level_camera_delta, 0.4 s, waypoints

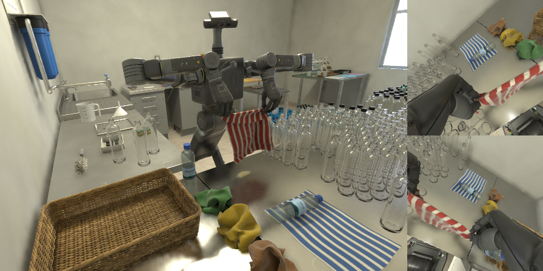R 83 273 920, 0 94 34, 43 31 -85, 0, tips 19 47 123, 22 59 128, 4 49 124, -12 47 121, -27 49 109. L 281 291 999, -17 95 26, -43 -31 85, 0, tips 14 -41 123, 20 -52 126, 3 -50 126, -13 -47 122, -28 -49 109. Base. Camera 604, -2 38 93, 100 4 0

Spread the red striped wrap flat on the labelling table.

R500501495496501498500t500523488i498477491m500495497r500500500l500500500 L505502497496498498500t505477489i499519492m502510495r500499500l500499500 B500500500
